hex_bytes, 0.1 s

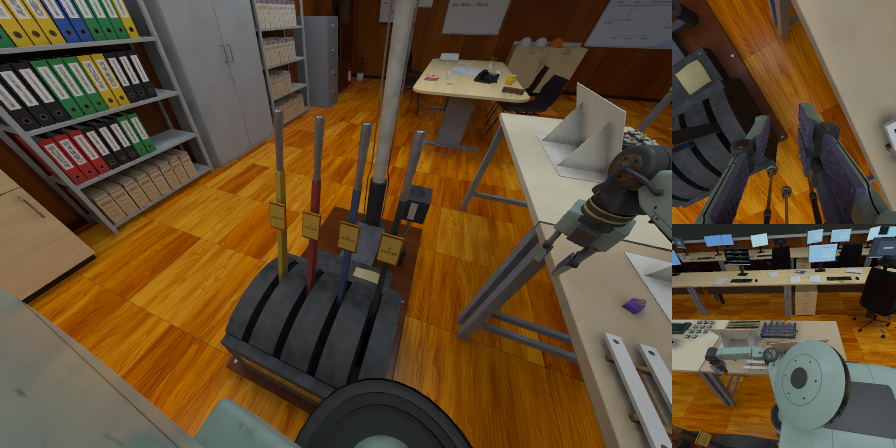R 502 418 321, 7 100 6, 61 1 -79, 28. Base. Camera 515, 0 68 73, 100 0 0

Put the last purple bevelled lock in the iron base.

90F8AD8407F382F84FC3D800800800
